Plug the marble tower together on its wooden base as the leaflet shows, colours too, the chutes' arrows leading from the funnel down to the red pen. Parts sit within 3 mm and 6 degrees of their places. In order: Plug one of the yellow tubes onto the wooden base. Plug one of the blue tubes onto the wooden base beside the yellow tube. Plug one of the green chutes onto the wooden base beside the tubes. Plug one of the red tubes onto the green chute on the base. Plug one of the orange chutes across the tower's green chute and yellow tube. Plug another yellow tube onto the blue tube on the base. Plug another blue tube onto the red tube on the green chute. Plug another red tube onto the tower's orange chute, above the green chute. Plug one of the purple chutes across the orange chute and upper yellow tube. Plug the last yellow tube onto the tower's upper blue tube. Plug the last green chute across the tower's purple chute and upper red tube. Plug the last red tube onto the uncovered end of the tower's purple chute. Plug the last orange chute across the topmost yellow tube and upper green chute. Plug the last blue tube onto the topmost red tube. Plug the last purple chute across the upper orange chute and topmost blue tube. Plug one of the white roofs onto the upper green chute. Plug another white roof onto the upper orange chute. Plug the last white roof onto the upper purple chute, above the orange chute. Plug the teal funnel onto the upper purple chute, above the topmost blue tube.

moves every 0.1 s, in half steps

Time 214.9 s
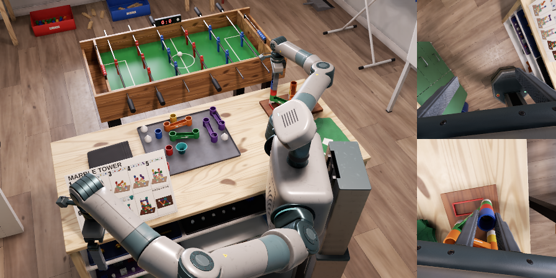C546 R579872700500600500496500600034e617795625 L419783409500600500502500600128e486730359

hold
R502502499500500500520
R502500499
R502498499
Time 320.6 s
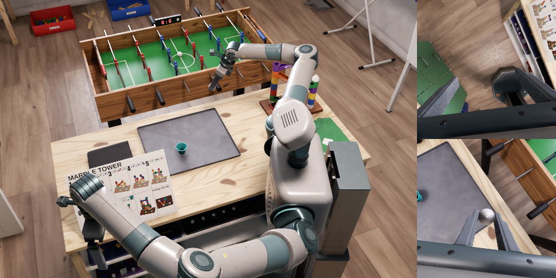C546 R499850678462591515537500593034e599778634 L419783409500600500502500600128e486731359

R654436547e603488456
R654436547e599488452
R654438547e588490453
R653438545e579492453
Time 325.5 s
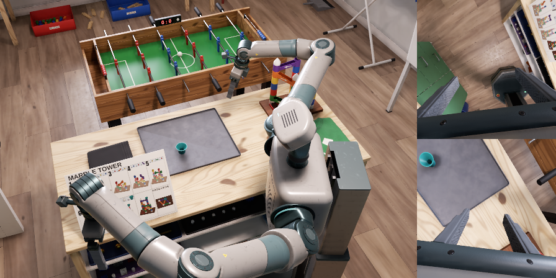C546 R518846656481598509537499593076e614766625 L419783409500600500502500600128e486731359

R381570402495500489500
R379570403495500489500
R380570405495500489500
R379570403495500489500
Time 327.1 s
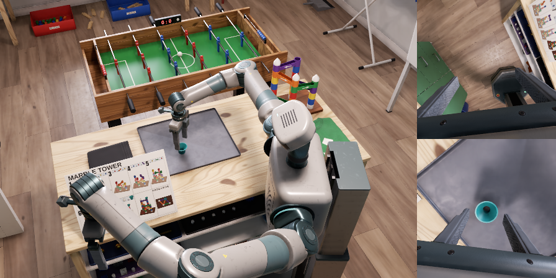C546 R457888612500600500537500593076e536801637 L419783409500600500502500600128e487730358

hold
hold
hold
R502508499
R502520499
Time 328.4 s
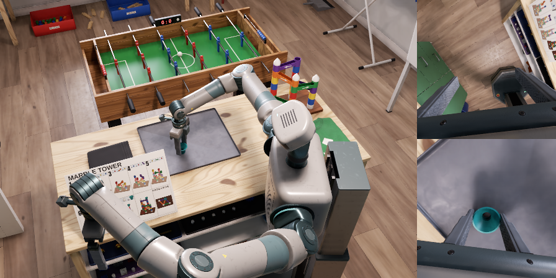C546 R457900612500600500537500593056e534805636 L419783409500600500502500600128e487730358

R502498499500500500490
R502496499500500500490
R502482499500500500490
R504460500
R521428512
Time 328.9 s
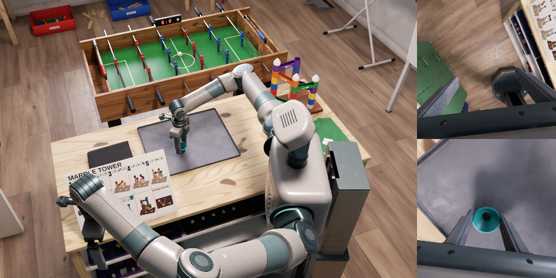C546 R457898612500600500537500593055e535804636 L419783409500600500502500600128e487731358

R544402527
R578394551
R602396568500500500500
R619408580
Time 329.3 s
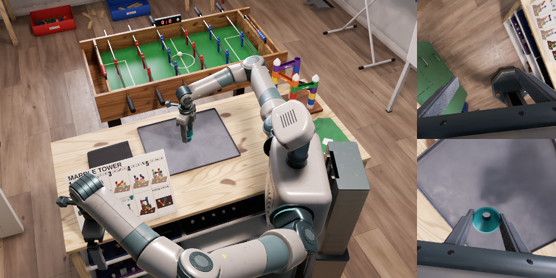C546 R468881619500600500537500593055e549794640 L419783409500600500502500600128e487730358

R625414584
R628418585
R628418585e632430492
R625418584e630438484
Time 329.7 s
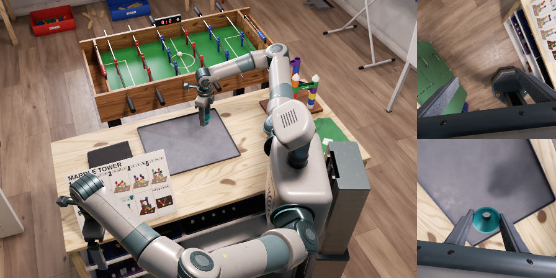C546 R489867634499600500537500593055e573780640 L419783409500600500502500600128e486731359

R626418585e622446476
R628418585e618446469
R628418585e610452465
R626418585e603458461
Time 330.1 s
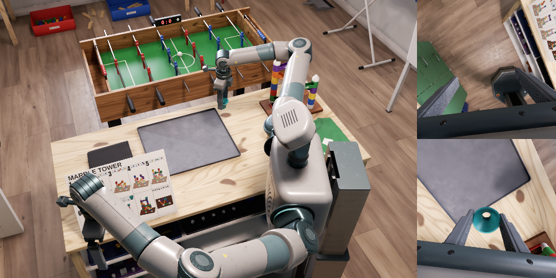C546 R511853648499600500537500593055e595770634 L419783409500600500502500600128e486731359

R626418585e593464459
R626418585e586470458
R628420585e576472459
R628420585e568476460
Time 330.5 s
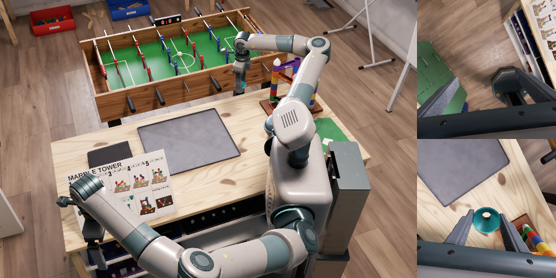C546 R533839662499600500537500593055e611764626 L419783409500600500502500600128e486731359

R628420585e556478464
R626418585e543482470
R627420587e532482475
R629424586e522480481
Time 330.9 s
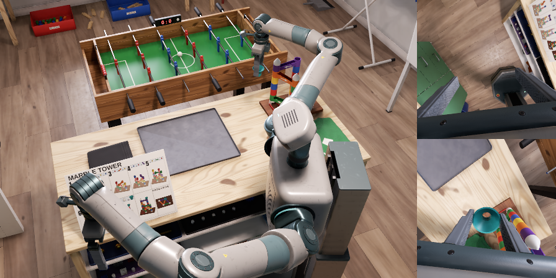C546 R555825677499600499537501593055e619761620 L419783409500600500502500600128e486731359

R632434589e512484488
R636448592e501492497
R639464595
R640484596
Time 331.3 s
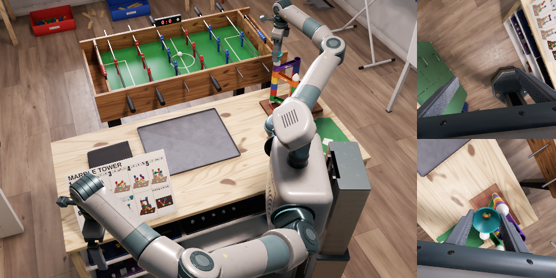C546 R579816692499600499537501593055e621760619 L419783409500600500502500600128e486731359

R640500596
R631516590
R615530580
R580540555
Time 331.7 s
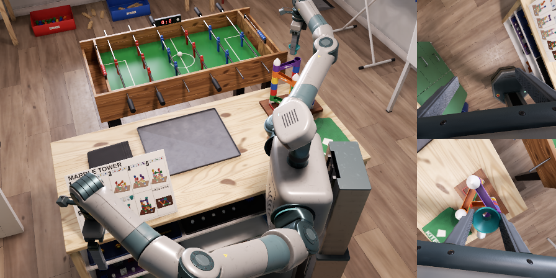C546 R602818707498600499537502593055e614763624 L419783409500600500502500600128e486731359

R546542531
R520530513
hold
hold
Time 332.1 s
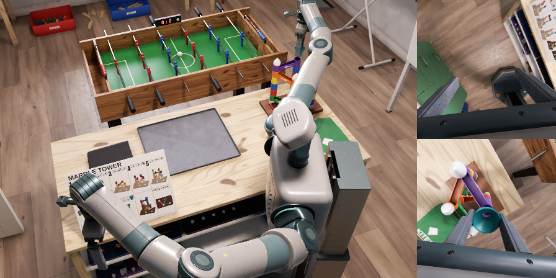C546 R608823711500600500537500593055e611766626 L419783409500600500502500600128e486731359

hold
hold
R502514499
R502526499
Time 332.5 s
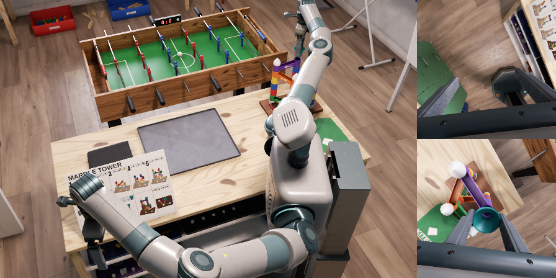C546 R608825711500600500537500593055e611766626 L419783409500600500502500600128e486731359

R502534499
R501530497
R501524497501500502500
R501516497
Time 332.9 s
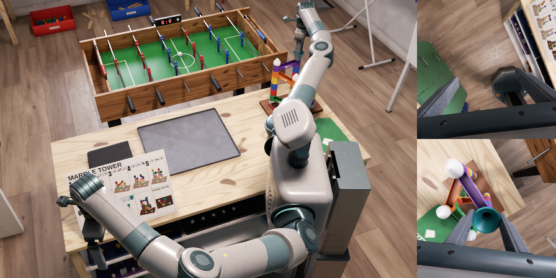C546 R608830711500600500537500593055e613769626 L419783409500600500502500600128e486731359

hold
R503502496
hold
hold
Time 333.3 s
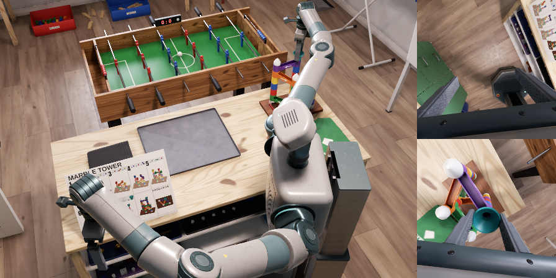C546 R608831711499600501537499593055e614770626 L419783409500600500502500600128e486731359

R502502499500500500533
R502500499
hold
R501490497
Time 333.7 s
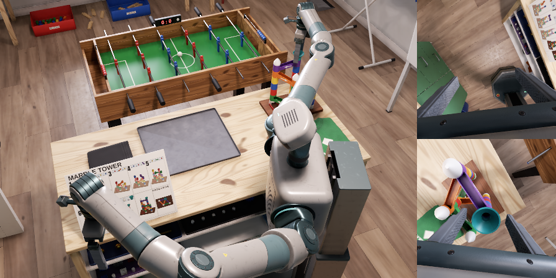C546 R608831711500600501537500593088e614770626 L419783409500600500502500600128e486731359

R503476496
R503460496
R503434496
R501416493
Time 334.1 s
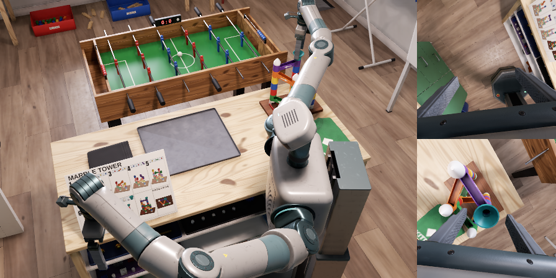C546 R608824711499600501537500593088e612767626 L419783409500600500502500600128e486731359

R498418477e505462488
R492434453
R486458425
R484476403
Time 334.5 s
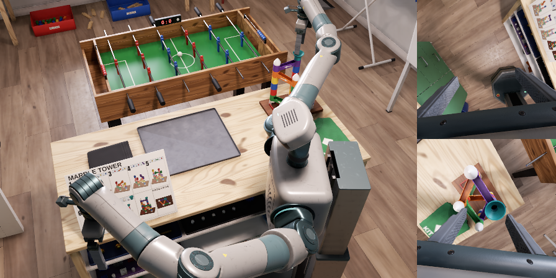C546 R605813703500600501537499593088e618760621 L419783409500600500502500600128e486731359

R480490385498500501500
R474496368e597494421
R469498355e593498417
R469500350
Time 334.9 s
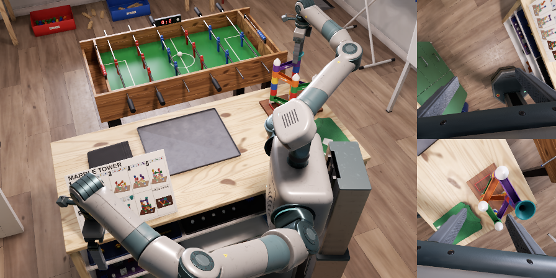C546 R600812681501600501537498593088e635758607 L419783409500600500502500600128e486731359

R471500358e571508427
R477500389e553534454
R485500423e533552482
R494500461e518546496
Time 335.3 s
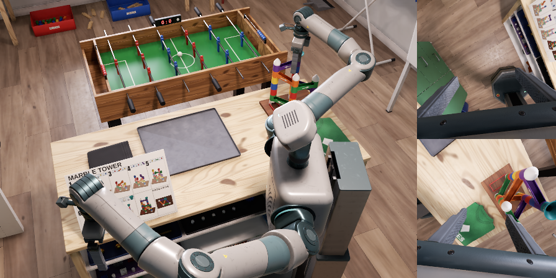C546 R595812663500600501537499593088e645762596 L419783408500600500502500600128e486731359

hold
R502500495
hold
R501498497500500500500
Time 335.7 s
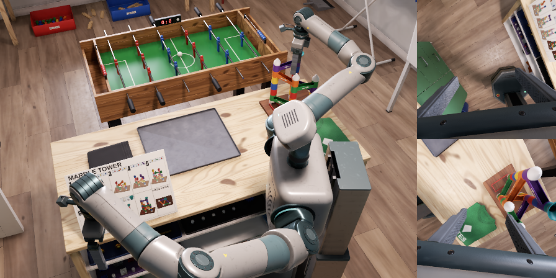C546 R595813663500600500537500593088e646765596 L419783409500600500502500600128e486731359

hold
hold
hold
hold
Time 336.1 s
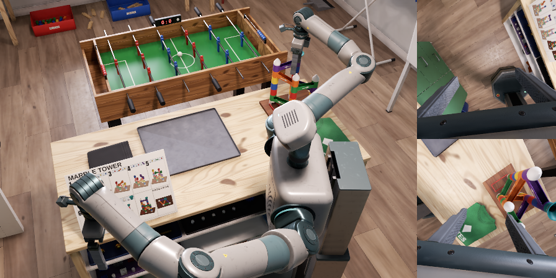C546 R595813663500600500537500593088e646765597 L419783409500600500502500600128e486731359

R503498496
hold
hold
hold
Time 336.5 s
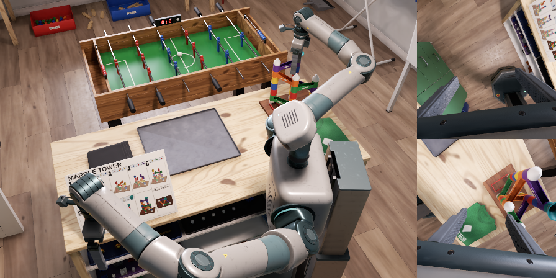C546 R595813662500600500537500593088e646765596 L419783409500600500502500600128e486731359

done
